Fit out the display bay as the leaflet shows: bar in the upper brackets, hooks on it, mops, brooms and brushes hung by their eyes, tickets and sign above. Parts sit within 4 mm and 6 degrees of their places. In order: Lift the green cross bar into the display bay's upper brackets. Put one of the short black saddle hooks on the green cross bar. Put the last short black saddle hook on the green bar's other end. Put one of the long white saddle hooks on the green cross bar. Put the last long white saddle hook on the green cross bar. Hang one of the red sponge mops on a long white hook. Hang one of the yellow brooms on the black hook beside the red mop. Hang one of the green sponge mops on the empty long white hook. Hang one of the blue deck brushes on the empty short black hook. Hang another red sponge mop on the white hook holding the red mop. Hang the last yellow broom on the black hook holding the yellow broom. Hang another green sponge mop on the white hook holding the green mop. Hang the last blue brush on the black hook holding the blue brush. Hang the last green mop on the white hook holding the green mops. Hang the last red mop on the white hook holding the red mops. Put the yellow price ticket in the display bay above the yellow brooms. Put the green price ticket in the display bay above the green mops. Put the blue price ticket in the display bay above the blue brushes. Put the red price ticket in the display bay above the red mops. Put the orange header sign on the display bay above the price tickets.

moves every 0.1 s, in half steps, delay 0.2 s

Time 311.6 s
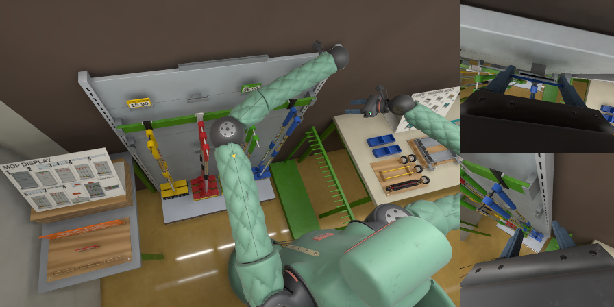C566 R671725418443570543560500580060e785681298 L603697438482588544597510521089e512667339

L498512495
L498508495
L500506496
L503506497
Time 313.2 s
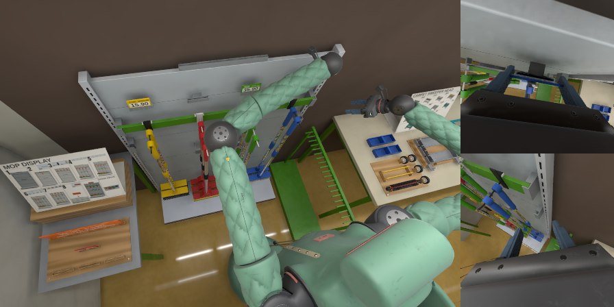C566 R671725417443570543560500580060e784681298 L603702438489587547597500522089e507673338

L498498499497500503500
L498490499498500505500e526488505
L499488497499500508500
L501484494499500508500
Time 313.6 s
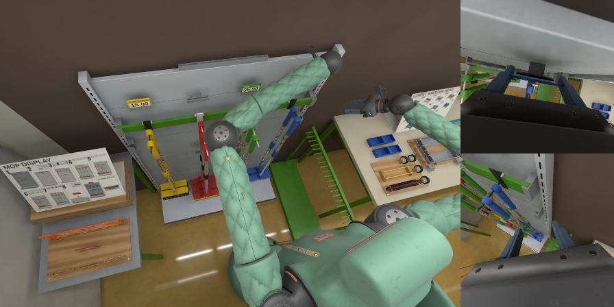C566 R670725418443570543560500580060e784681298 L603702438489588545598501522089e508673339

L499484493499500508500
L497486497499500508500
L496492498499500506500
L498496499498500504500
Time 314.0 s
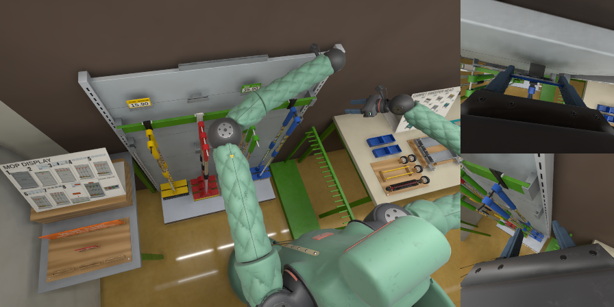C566 R671725418443570543560500580060e785681297 L603700439484588544597507522089e510669339

hold
hold
hold
hold
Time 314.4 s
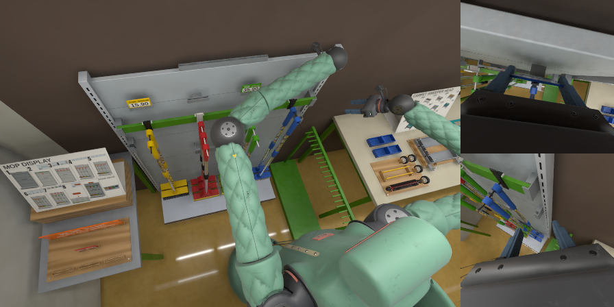C566 R670725418443570543560500580060e784681298 L603700439481588543597510522089e512668339

hold
hold
L500502496
L501506494502500501500
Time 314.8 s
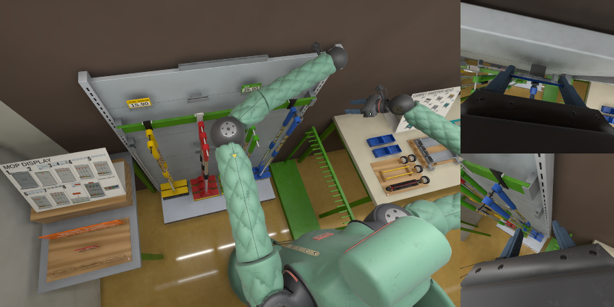C566 R670725418443570543560500580060e785681298 L603700439481588543597510522089e512668339

L499508493
L498508495
L503506497
L507504499
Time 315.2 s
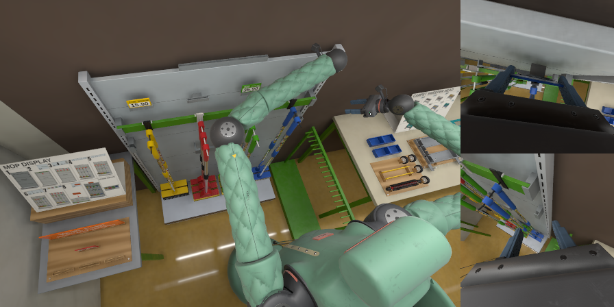C566 R671725418443570543560500580060e785681298 L603701439481588544597510522089e512669339

L504504495502500495500
L498506495502500490500
L495508496503500488500
L495510496502500490500
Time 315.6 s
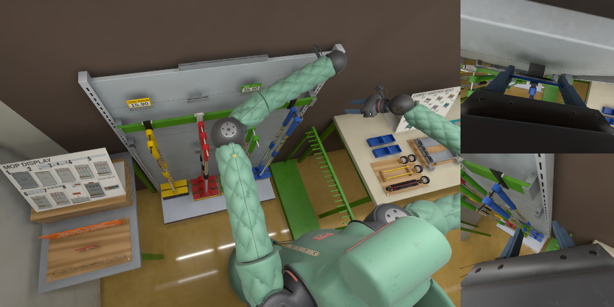C566 R670725418443570543560500580060e784681298 L604703439482588544597509522089e512670339

L496510494501500492500
L498506495501500494500
L498502495
hold
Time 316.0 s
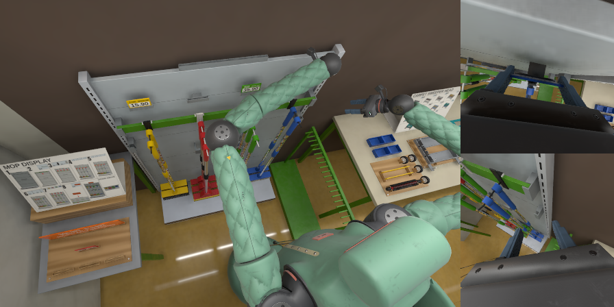C566 R670725418443570543560500580060e785681298 L603706439488588545597502522089e508674339

L498498495500500500500
hold
hold
L498498495500500500513
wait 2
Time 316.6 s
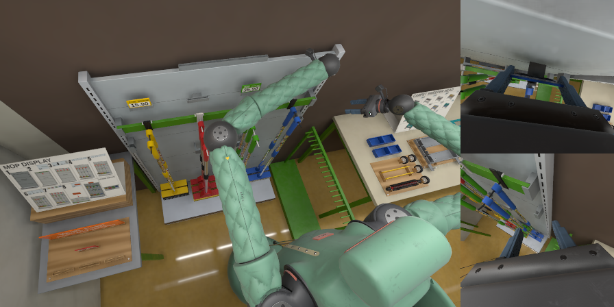C566 R671725418443570543560500580060e785681298 L603706439489588546597500522089e507675339

hold
L501488492
L502474486e516486503
L499458473
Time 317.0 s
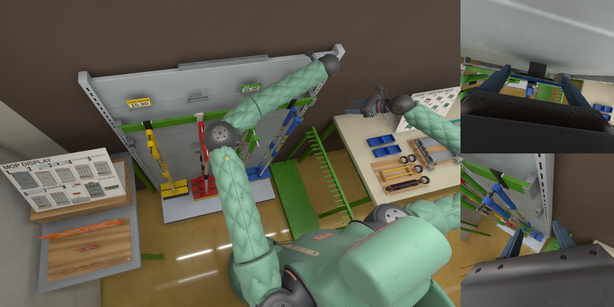C566 R670725418443570543560500580060e785681298 L603706439489588546597500522102e507675339

L492446459
L472454446
L444478440
L418504434e424510470
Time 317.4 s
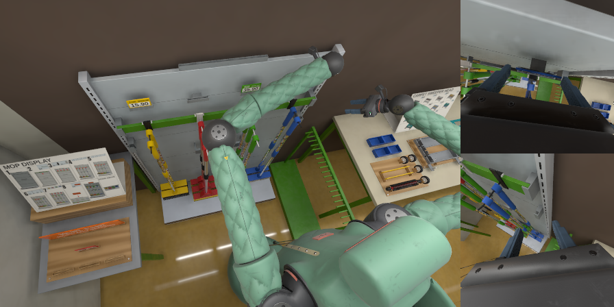C566 R671725418443570543560500580060e785681298 L603699434489588546598500522102e505670337

L400520431
L391526429
L387530425e400534449
L389530424e400530440
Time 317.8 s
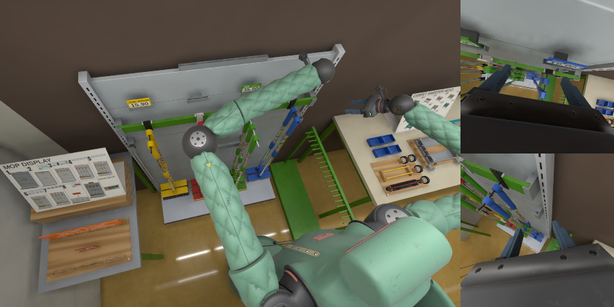C566 R670725418443570543560500580060e784682298 L588698422489588547598500522102e487671330

L392528423e408528437
L393528426e408534430
L389528424e406532421
L389528426e412530417
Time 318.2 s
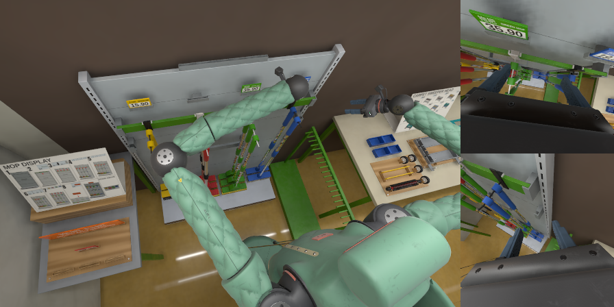C566 R670725418443570543560500580060e785681297 L565705407490588546598500522102e463677316

L387530425e417534412
L389530426e423534408
L388530423e423530398
L391528425e434524398
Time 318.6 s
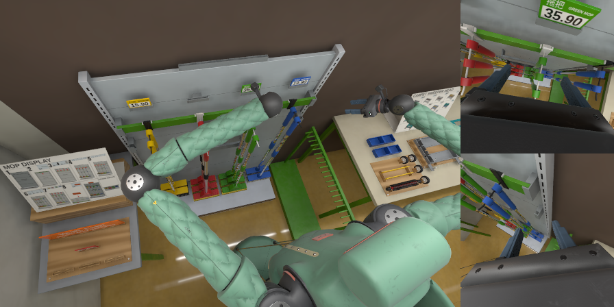C566 R670725418443570543560500580060e785681297 L541711393490588546598500522102e443682298

L389526424
L393526426
L390528427
L389530426e453526376
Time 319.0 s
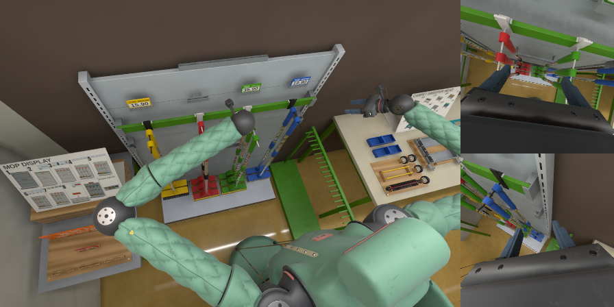C566 R670725418443570543560500580060e785681297 L515718376490588546598500522102e423690267

Re498506514 L390528427e462516375
L391528425e468516372
L391530425e478520374
L390526427e482516369
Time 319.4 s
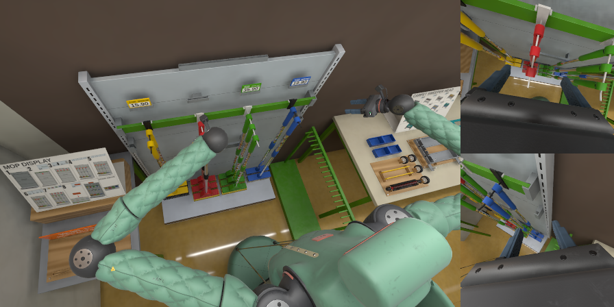C566 R670725418443570543560500580060e785681298 L495724363490588546598500522102e415693246

Re495498515 L387528425e490514366
L389528424e496510371
L389526424
L391530425
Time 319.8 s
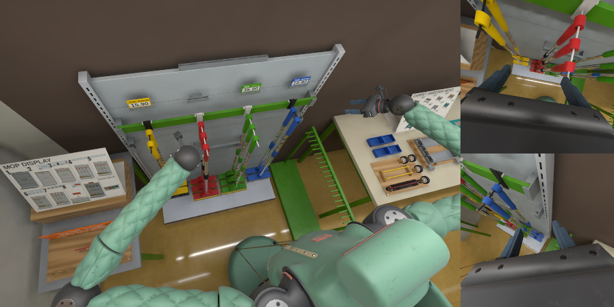C566 R670725418443570543560500580060e785682298 L472730349490588546598500522102e411696217

L387528425
L389532426
L393534426e522494402
L392538423
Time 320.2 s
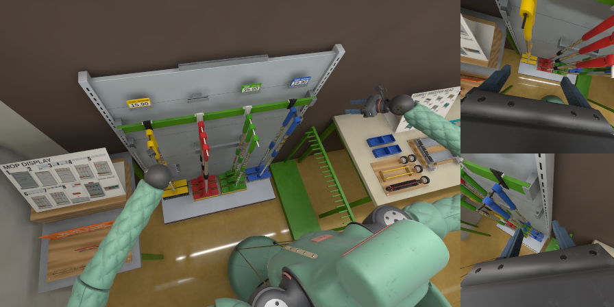C566 R670725418443570543560500580060e785682298 L445737332490588546598500522102e413698184

L396540425
L399548426
L399550426
L402556425
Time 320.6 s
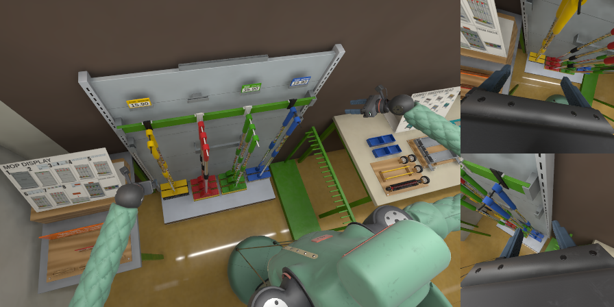C566 R670725417443570543560500580060e784682298 L426745319490588546598500522102e417697168

L406560425
L410564427
L410568427
L416572429
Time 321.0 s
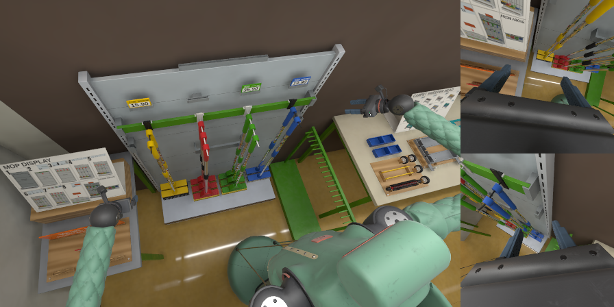C566 R670725417443570543560500580060e784682298 L405757304490588546598500522102e423695154

L418576428
L420580429
L424584431
L426584431
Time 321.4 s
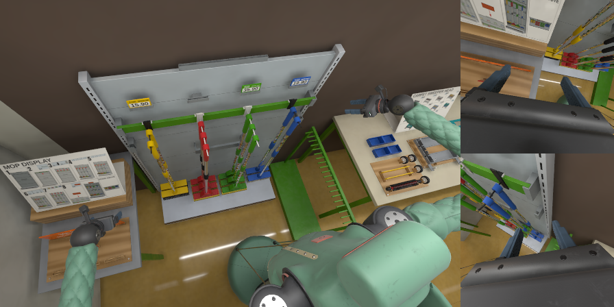C566 R670725417443570543560500580060e784682298 L384775288490588546598500522102e427693146

L428586430
L429584433
L430588431
L429586433
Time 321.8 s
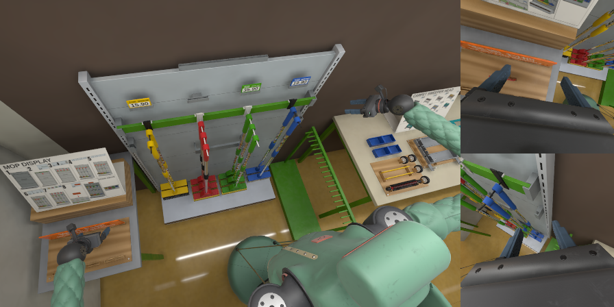C566 R670725417443570543560500580060e784682298 L370791276490588546598500522102e427694146

L431584434
L441570445
L457548459
L474528475
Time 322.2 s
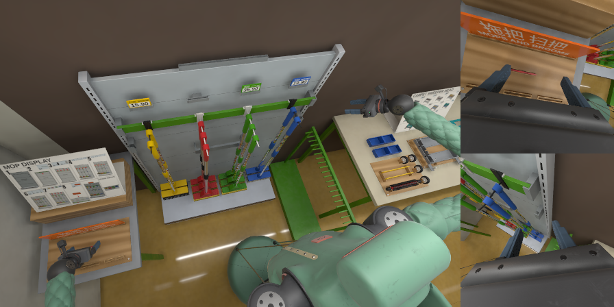C566 R670725417443570543560500580060e784682298 L353812261490588546598499522102e424698151

L488514484
hold
L503498497
L503496499
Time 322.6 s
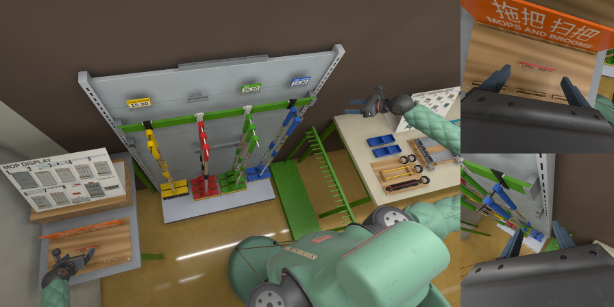C566 R670724417443570543560500580060e784682298 L347818256490588546598500522102e423699153

hold
hold
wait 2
L504496500
L505494502
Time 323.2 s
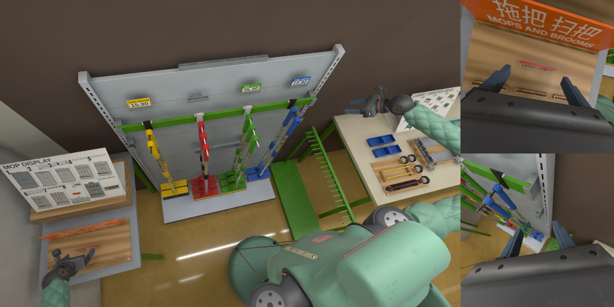C566 R670725417443570543560500580060e784682298 L347818256490588546597500522102e423699153

L505494502
hold
hold
hold
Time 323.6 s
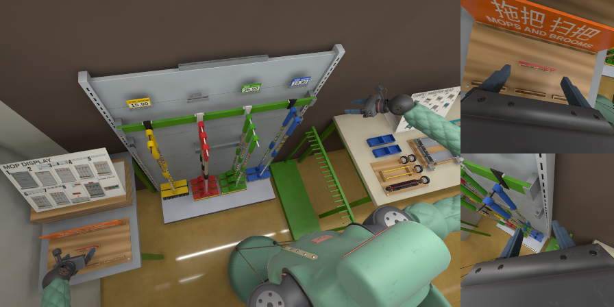C566 R670725417443570543560500580060e784682298 L348818257490588546597500522102e423699153

L502508505
L501522513
L498544523
L495556531
L496550529
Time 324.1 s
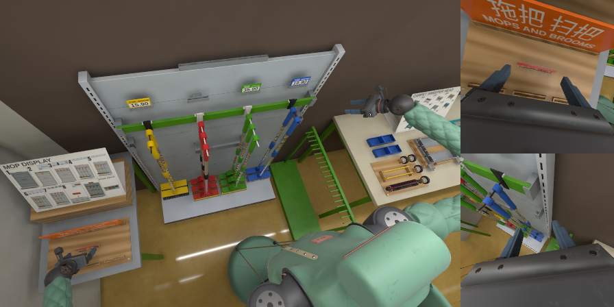C566 R670724417443570543560500580060e784682298 L348821259490588546598500522102e423700155

L496534518
L499516508
L501504503
L504498502
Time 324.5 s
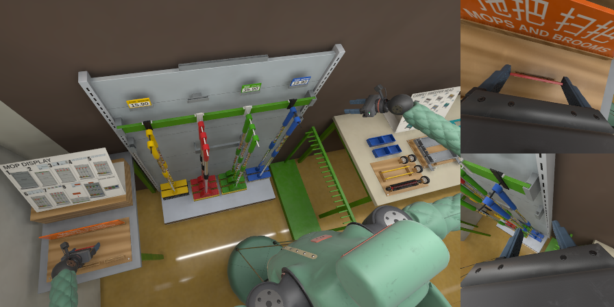C566 R670725418443570543560500580060e784682298 L346832264490588546597500522102e420707163

hold
hold
L503496499498500499460
L503496499500500500460
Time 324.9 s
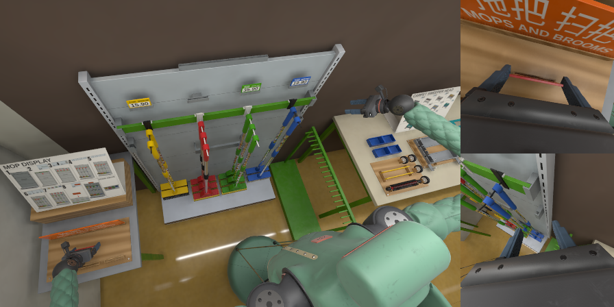C566 R670724417443570543560500580060e784682298 L347832264490588546597500522102e419707164

L503496499500500500460
L503496499500500500490
L503496499500500500490
L503496499500500500490
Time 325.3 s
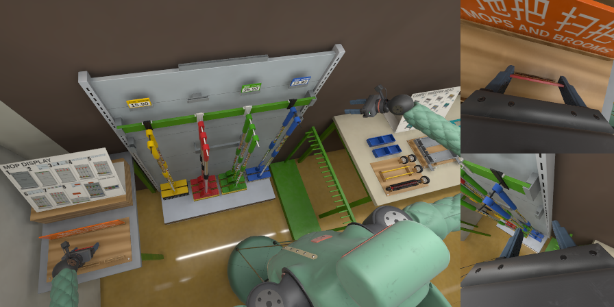C566 R670725417443570543560500580060e784682298 L347832264490588546598500522089e419707164

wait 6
L503480499
L504458502
L512428508
L524408515
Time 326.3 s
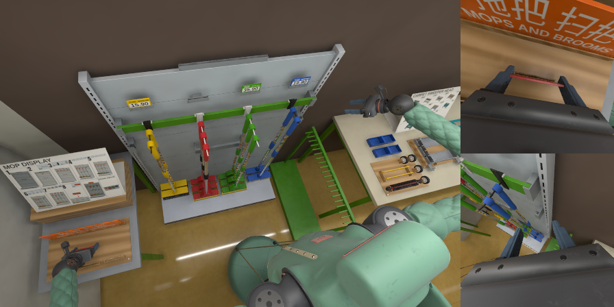C566 R670725417443570543560500580060e784682298 L347831264490588545597500522089e419707163

L542402528
L557408539
L566414547
L567416550
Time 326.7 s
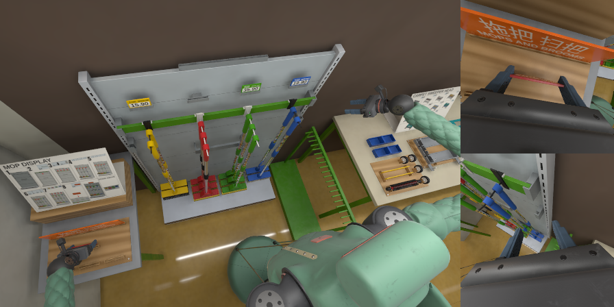C566 R670724417443570543560500580060e784682298 L353812269490588545597500522089e423699154

L567418550
L566418547
L566418547
L568414548
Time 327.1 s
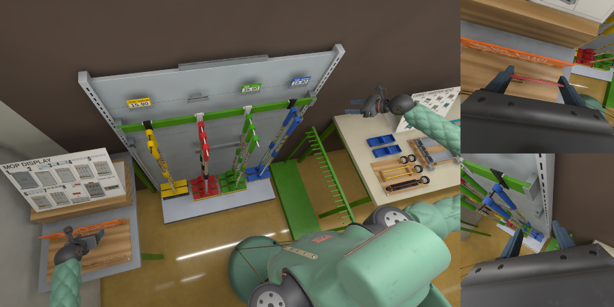C566 R670725418443570543560500580060e784682298 L367796279489589545597500523089e425696150

L570416549
L568420548
L568420553
L568424553
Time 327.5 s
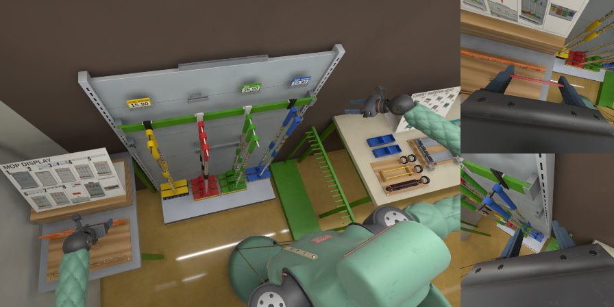C566 R670725417443570543560500580060e784682298 L379781287490589545597500522089e425694149

L569426555
L569426555
L570428558501500503500
L570430558
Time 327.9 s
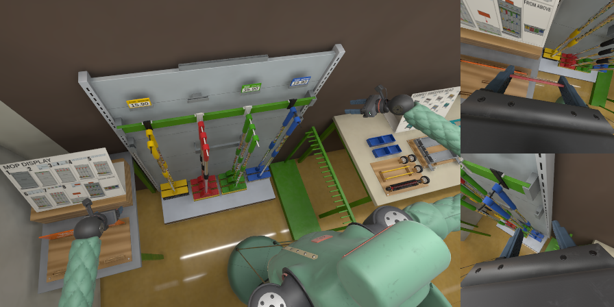C566 R670725418443570543560500580060e784682298 L393765298490589545597500522089e424694152

L570432560
Re497502507 L571432562e473508565
L572438563499502502500
L578430570
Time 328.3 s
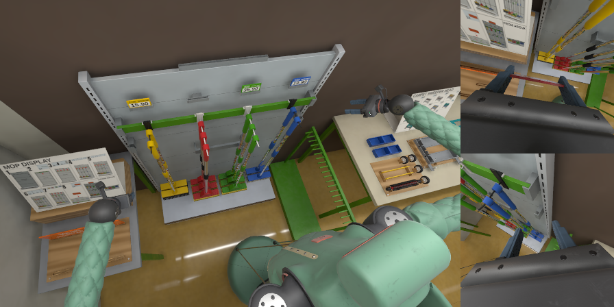C566 R670725418443570543560500580060e784682298 L408750311488588546597501523089e420697160

L581432574
L573444568500500500500
L573444568499500502500
L574444570
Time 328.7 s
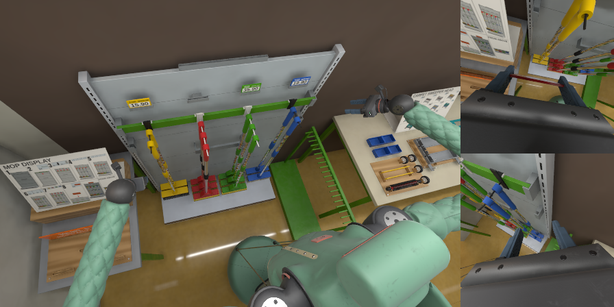C566 R670725418443570543560500580060e784682298 L425737326488588545598502522089e414698179

L572448570501500503500
L573448572501500503500
L572450570e491488617
L573450572499500502500
